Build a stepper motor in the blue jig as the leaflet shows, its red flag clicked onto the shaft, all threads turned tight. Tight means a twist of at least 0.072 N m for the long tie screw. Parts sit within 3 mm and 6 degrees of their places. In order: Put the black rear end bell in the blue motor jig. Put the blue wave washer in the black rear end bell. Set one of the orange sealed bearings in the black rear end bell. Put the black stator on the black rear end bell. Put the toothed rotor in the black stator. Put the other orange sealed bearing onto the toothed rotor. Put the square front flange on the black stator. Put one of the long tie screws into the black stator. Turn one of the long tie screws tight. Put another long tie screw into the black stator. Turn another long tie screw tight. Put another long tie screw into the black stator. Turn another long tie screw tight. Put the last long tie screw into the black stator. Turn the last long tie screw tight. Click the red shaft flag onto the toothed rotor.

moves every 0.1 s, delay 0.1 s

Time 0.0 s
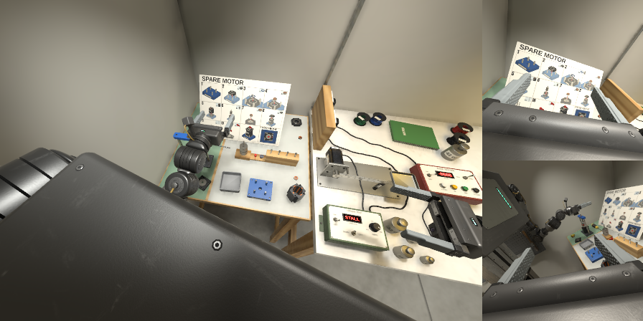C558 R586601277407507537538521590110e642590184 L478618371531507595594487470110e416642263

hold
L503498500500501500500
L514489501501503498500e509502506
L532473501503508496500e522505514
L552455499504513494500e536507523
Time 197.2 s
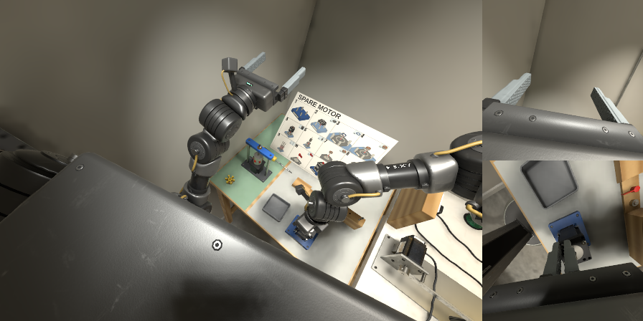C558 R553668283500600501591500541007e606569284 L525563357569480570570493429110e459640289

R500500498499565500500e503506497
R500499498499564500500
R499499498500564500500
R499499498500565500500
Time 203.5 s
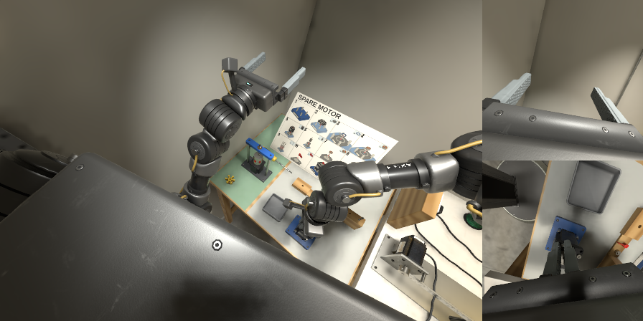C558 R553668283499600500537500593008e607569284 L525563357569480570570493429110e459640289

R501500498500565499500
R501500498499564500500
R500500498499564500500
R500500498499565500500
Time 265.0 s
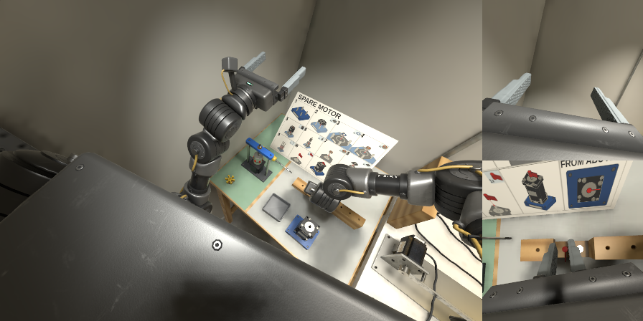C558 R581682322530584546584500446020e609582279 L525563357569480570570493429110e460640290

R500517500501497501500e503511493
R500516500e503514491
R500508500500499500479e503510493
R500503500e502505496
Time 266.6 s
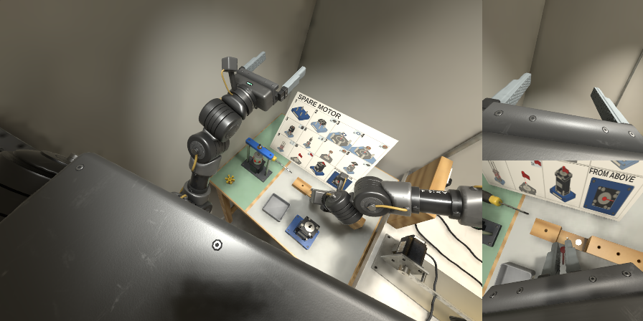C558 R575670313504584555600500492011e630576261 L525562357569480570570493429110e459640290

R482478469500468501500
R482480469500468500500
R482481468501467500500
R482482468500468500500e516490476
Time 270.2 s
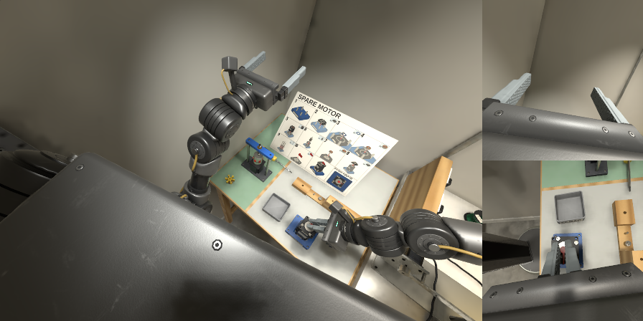C558 R558662282454583530554499584011e642574241 L525562357569480570570493429110e460640290

hold
hold
R500500499
hold
hold
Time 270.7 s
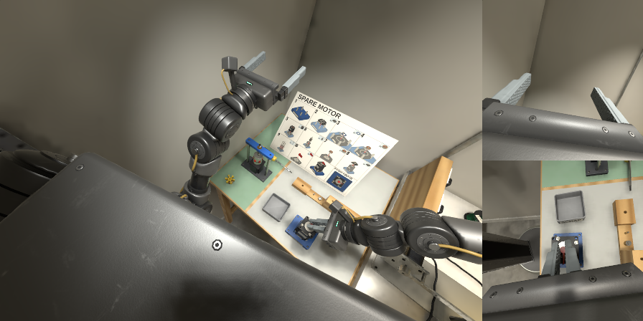C558 R558662282454584530554500584011e642574241 L525562357569480570570493429110e460640290

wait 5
R500500500500500500515
hold
hold
hold
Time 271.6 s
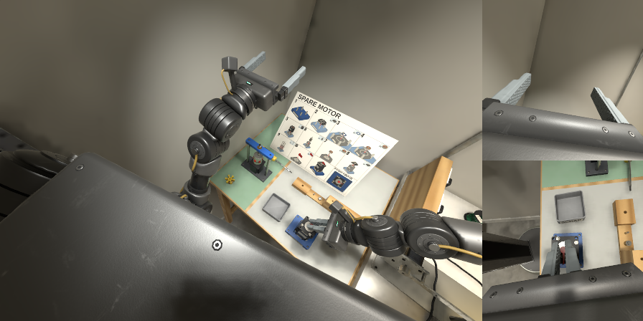C558 R558662282454583530554500584019e642574241 L525562357569480570570493429110e460640290

hold
hold
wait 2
R500484500
R501469498500500500535
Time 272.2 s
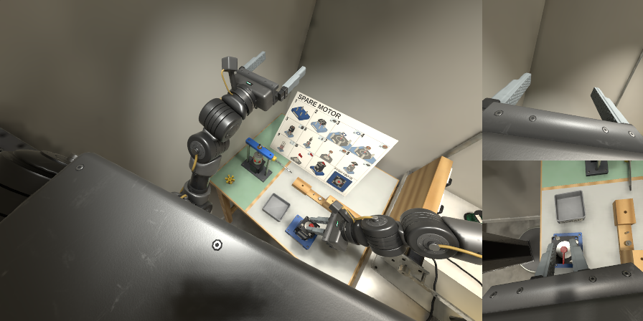C558 R558661282454584530554500584026e643573241 L525562357569480570570493429110e460640290

R511458489500500501500
R521458478500500501540
R532464468501500501540e522468443
R536474463501500502530e519474431
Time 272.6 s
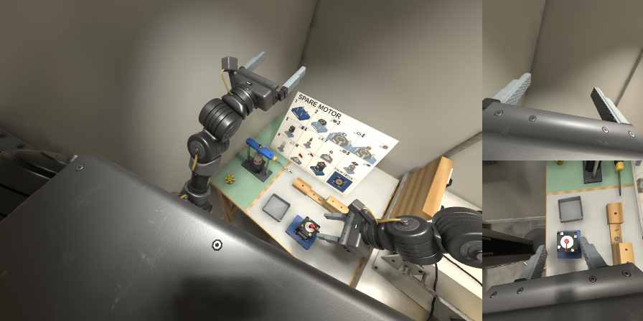C558 R564646276453583530554500584067e648564234 L525563357569480570570493429110e460640290

R532483467e512484435
R523488476e506490451
R512494488e503495473
R504498497e501498490
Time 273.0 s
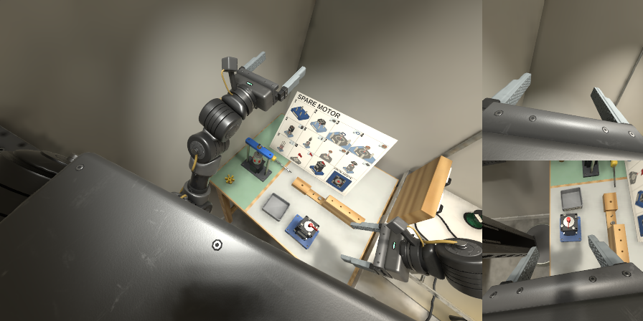C558 R575639265452582531555500584090e652556208 L525562358569479570570493429110e459640291

Re500500500
hold
R500500499
hold
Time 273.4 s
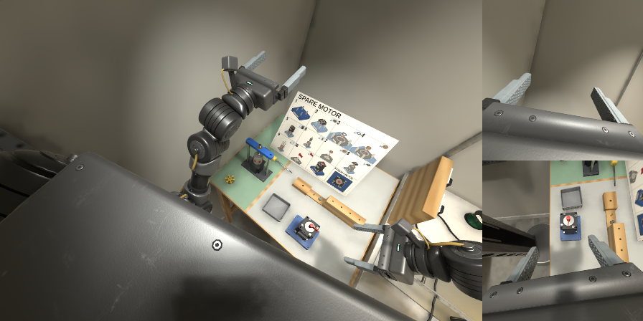C558 R575639264452582531554500584090e653555207 L525562357569480570570493429110e460640290

hold
R499500500
R499500500
hold
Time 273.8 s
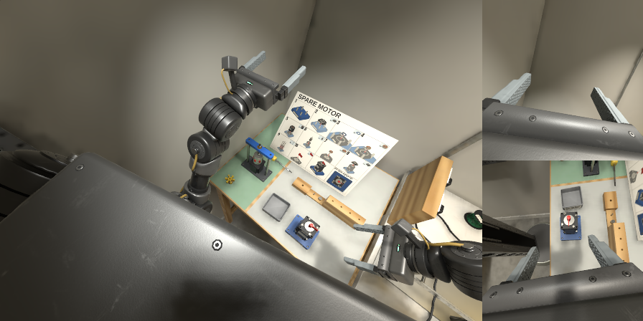C558 R575639264452582531554500584090e653555207 L525562357569480570570493429110e460640290

hold
hold
hold
hold
hold
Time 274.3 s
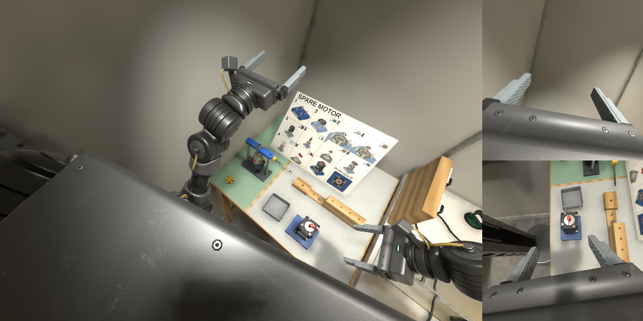C558 R575639264452582531554500584090e653555207 L525562357569480570570493429110e460640290

hold
hold
hold
hold
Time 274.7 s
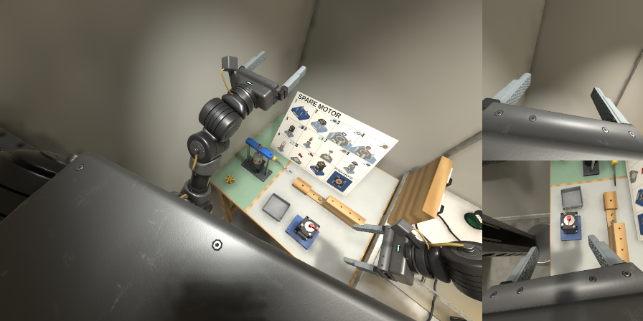C558 R575639264452582531554500584090e653555207 L525562357569480570570493429110e460640290

hold
hold
hold
hold
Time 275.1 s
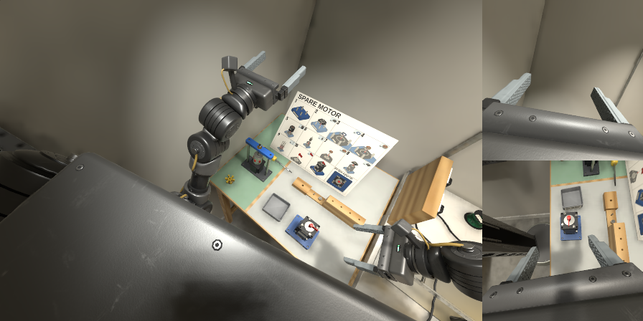C558 R575639264452582531554500584090e653555207 L525562357569480570570493429110e460640290

done
